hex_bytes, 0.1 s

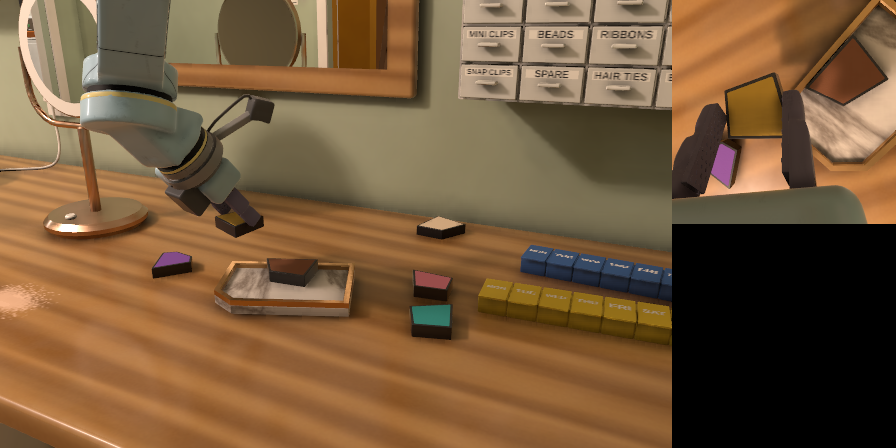R -108 224 671, 45 76 47, 71 1 -70, 44. Camera 306, -1 33 94, 100 2 0

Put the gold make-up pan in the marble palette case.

7DC82C7FB7698038B56E0
